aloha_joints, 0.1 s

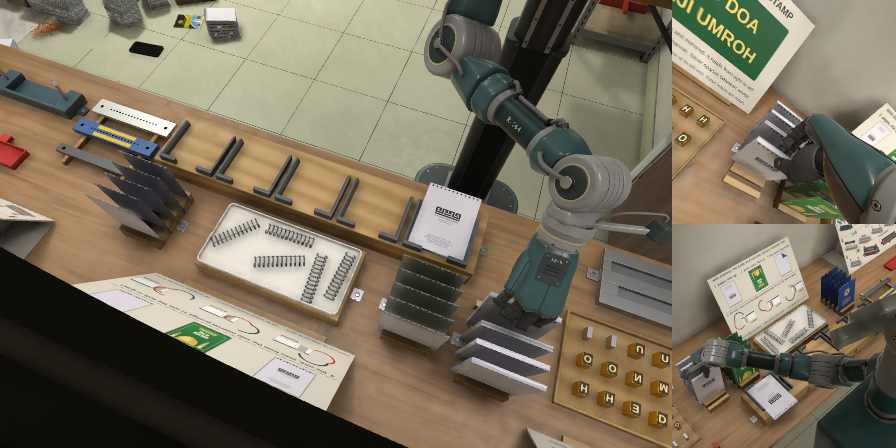R joints 41 -1 -45 70 4 -76 44, 634 80 167, -4 0 -100, 100 0 -4, 2, tips 15 38 124, 20 55 125, 5 55 125, -13 55 122, -27 53 109. Torso joints 866. Base. Camera 949 -110 817, -46 -18 -87, -38 93 1
[0.724, -0.017, -0.785, 1.230, 0.067, -1.321, 0.765, 0.02, 0.015, 0.038, 0.124, 0.020, 0.055, 0.125, 0.005, 0.055, 0.125, -0.013, 0.055, 0.122, -0.027, 0.053, 0.109, 0.866, 0.000, 0.000, 0.000]

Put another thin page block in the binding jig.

[0.738, 0.005, -0.762, 1.350, 0.104, -1.433, 0.725, 0.00, 0.021, 0.081, 0.099, 0.020, 0.033, 0.113, 0.005, 0.042, 0.119, -0.012, 0.048, 0.119, -0.027, 0.053, 0.109, 0.866, 0.000, 0.000, 0.000]
